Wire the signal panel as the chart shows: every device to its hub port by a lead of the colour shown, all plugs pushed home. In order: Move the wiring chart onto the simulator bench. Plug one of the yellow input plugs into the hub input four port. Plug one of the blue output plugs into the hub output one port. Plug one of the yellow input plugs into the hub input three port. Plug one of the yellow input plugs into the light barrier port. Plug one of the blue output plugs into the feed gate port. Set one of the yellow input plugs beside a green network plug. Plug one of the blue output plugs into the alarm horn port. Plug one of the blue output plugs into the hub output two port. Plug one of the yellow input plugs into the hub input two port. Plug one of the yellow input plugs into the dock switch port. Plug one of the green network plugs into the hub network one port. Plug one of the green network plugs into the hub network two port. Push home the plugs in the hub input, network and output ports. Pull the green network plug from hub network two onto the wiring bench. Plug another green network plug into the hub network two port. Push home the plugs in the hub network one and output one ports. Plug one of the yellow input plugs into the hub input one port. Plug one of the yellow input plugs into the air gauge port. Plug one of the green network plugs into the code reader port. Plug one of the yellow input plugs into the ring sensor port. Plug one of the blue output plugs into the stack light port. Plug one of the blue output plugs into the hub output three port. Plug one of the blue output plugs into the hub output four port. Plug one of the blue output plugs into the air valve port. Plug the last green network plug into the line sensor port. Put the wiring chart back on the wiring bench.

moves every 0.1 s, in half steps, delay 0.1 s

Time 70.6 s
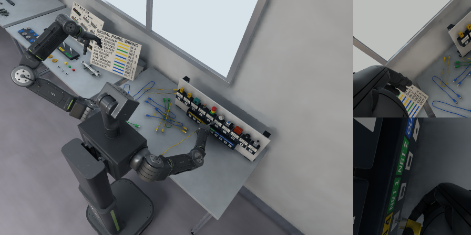C552 R584834486485543589536586465003t515526591i516546593m505538553r491536547l482535543e554774389 L412700506500600500433500425081t513510603i518411604m503410605r489410602l476412586e354694441

R507490505
R507492508500500500500
R506492510
R509492511
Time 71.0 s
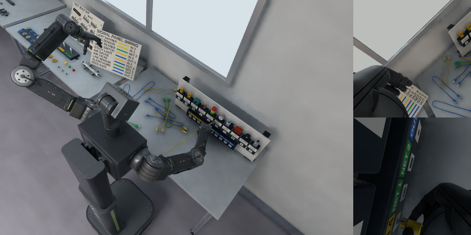C552 R585833486483544588535587464003t515526590i515546593m505538553r491536547l482535543e554774390 L412700506500600500433500425081t513510603i518411604m503410605r489410602l476412586e354694441

R512492514
R512492514
hold
R508494512
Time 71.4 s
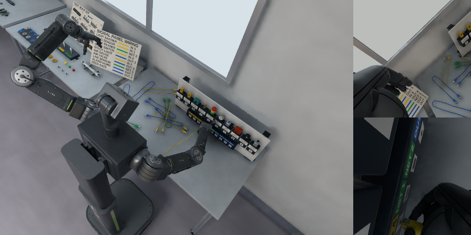C552 R585833487483544588535586464003t513527590i515547593m505538553r491536547l482535543e553773392 L412700506500600500433500425081t513510603i518411604m503410605r489410602l476412586e354694441

hold
hold
R504492505
hold
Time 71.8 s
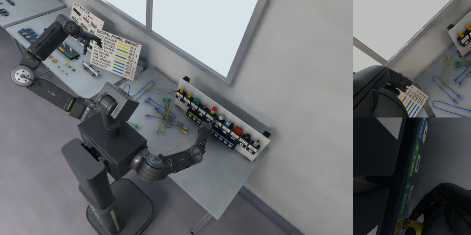C552 R586833488483544588535586464002t513527590i515547593m505538553r491536547l482535543e552773394 L412700506500600500433500425081t513510603i518411604m503410605r489410602l476412586e354694441

hold
hold
hold
hold
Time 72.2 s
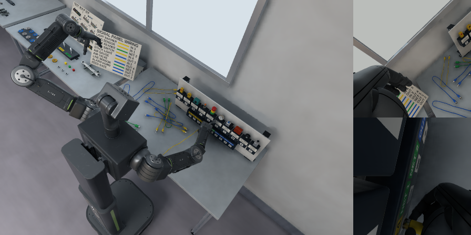C552 R586833488483544588535586464002t513527590i515547593m505538553r491536547l482535543e552773393 L412700506500600500433500425081t513510603i518411604m503410605r489410602l476412586e354694441

hold
hold
hold
hold
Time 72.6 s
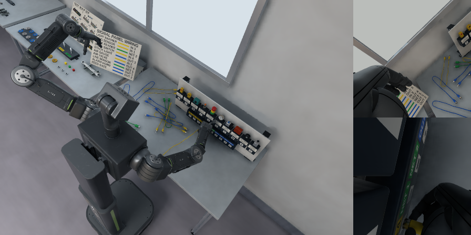C552 R586833488483544588535586464002t513527590i515547593m505538553r491536547l482535543e552773393 L412700506500600500433500425081t513510603i518411604m503410605r489410602l476412586e354694441

hold
hold
Rt504514493i504482488
Rt502507497i502491495
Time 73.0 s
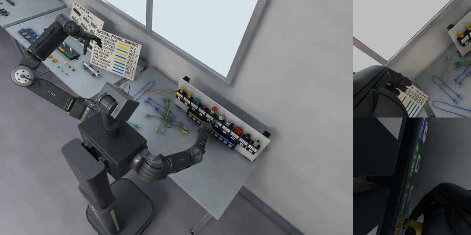C552 R586833488483544588535586464002t513527590i515547593m505538553r491536547l482535543e552773393 L412700506500600500434500425081t513510603i518411604m503410605r489410602l476412586e354694441

R503494503500500500500t500499500i500499500
R501496502i500501500
R499498498t500498500
R496500495t500497500i500500499
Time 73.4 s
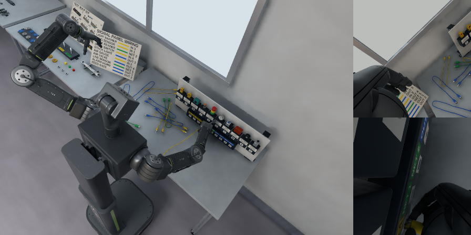C552 R587833488484544588535586464005t512526590i515549594m505538553r491536547l482535543e552772394 L412700506500600500434500425081t513510603i518411604m503410605r489410602l476412586e354694441

R496500493t500496500i500502499
Rt501495501i499508498m500499504r500498502l500499502
Rt502498501i499508498m500498506r500498505l500498504
Rt502501501i500504499m500499507r500498505l501498504
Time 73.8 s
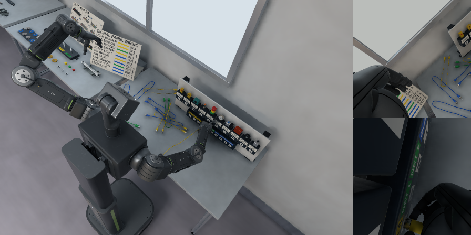C552 R586833488483544588535586463010t512522590i515552593m505537553r491535547l482534543e553773393 L412700506500600500434500425081t513510603i518411604m503410605r489410602l476412586e354694441

R502498496t501503500m500500505r500500503l500500502
R507490481i500498500m500501504r500500502l501500501
R508480464t500498500i499501500l500500501
R496472437m500500503r500500502e545502415
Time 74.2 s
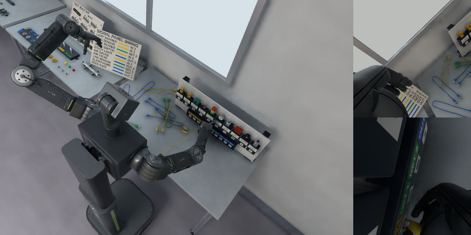C552 R586833488483544588535586463010t514523590i515556592m505536561r491534552l482533547e553773392 L412700506500600500434500425081t513510603i518411604m503410605r489410602l476412586e354694441

R477468419t500498500m500500501l500500501
R463474418r500500502l501500501
R459478429l501500501
R469486453l501500501
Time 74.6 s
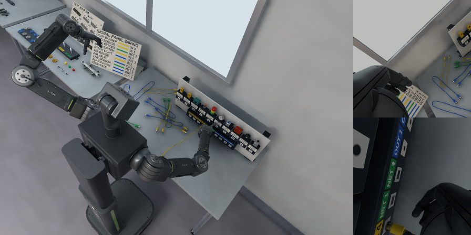C552 R585829478484544588535586463013t514521590i514558592m505537563r491534554l482533548e560773378 L412700506500600500433500425081t513510603i518411604m503410605r489410602l476412586e354694441

R482492473l500500501
Rl500500501
hold
hold
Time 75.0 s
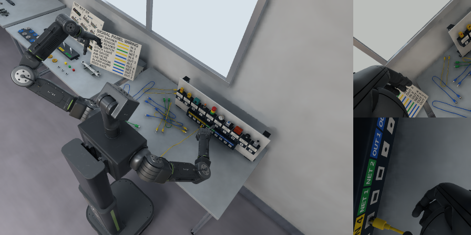C552 R581827472484544588535586463013t514521590i514558592m505537563r491534555l482533550e561774371 L412700506500600500434500425081t513510603i518411604m503410605r489410602l476412586e354694441

hold
hold
Rt500498503i499504504
Rt500490511i498513511
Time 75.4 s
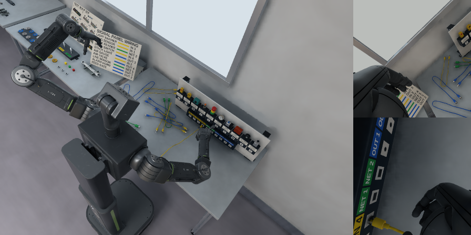C552 R581827472483544588535586463014t514521590i514558592m505537563r491534555l482533550e561774371 L412700506500600500433500425081t513510603i518411604m503410605r489410602l476412586e354694441

Rt501478513i498524512
Rt500474509i500523507
Rt499480503i501517501
hold
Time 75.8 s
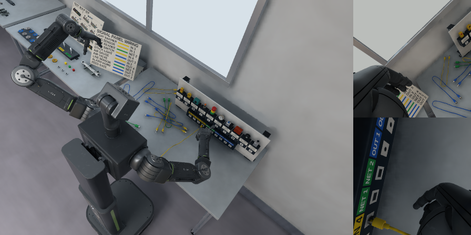C552 R581827472483544588535586463051t514497604i512584605m505537563r491534555l482533550e561774371 L412700506500600500433500425081t513510603i518411604m503410605r489410602l476412586e354694441

Rt498495499
Rt499498499
hold
R497498497500498500500t500502501i500493502
R489490491497484497500t500508501i500487501
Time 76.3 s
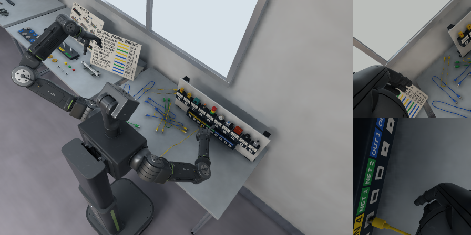C552 R581827472483544588535586463060t513490603i513589604m505537563r491534555l482533550e561774371 L412700506500600500433500425081t513510603i518411604m503410605r489410602l476412586e354694441

R480480483495470491500t500513501i500485501
R473472476494458487500t500514501i500488500
R469470474492452485500t500512500i500489500
R466470474494450484500t500513500i500488500
